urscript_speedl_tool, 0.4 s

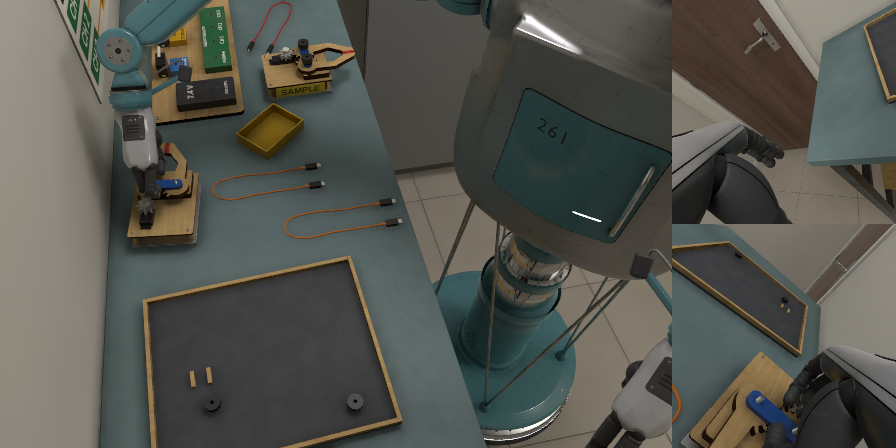R -301 747 622, 3 100 0, 6 -1 -100, 13, tips 18 27 106, 17 66 108, 6 43 74. L 316 664 196, 0 100 0, 62 0 79, 96, tips 15 12 123, 21 -106 124, 4 -106 125. Base. Camera 814, 0 81 58, 100 0 0

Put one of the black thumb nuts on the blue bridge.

speedl(in_tool([0.002, 0.001, -0.062, 0.00, 0.00, 0.00]), a=5) # right
rq_move(221) # right
set_thumb([0.000, 0.000, 0.000]) # right
set_index([0.000, 0.000, 0.000]) # right
set_middle([0.000, 0.000, 0.003]) # right
speedl(in_tool([0.000, 0.000, 0.000, 0.00, 0.00, 0.00]), a=5) # left
rq_move(0) # left
set_thumb([0.000, 0.000, 0.000]) # left
set_index([0.000, 0.000, 0.000]) # left
set_middle([0.000, 0.000, 0.000]) # left
set_base([0.000, 0.000, 0.000])
